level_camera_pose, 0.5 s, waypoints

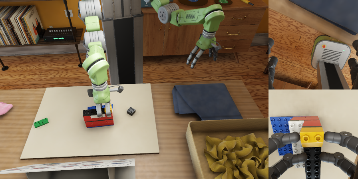R -147 716 588, 1 100 -1, 13 -1 -99, 34, tips 19 -27 130, 18 23 131, -18 18 130, -18 -18 129. L 344 681 894, 0 100 0, -91 0 -42, 126, tips 18 74 147, 18 -74 147, -18 -74 147, -18 74 147. Base. Camera 824, -2 71 71, 100 2 0
R463679397501600499513499401034t500500500i500500500m500500500r500500500 L586670474500600500409500458126t500500500i500500500m500500500r500500500 B500500500

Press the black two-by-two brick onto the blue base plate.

R466672399501600499519499402041t500497500i500506500m500510501r500490501 L586670474499600500409500458126
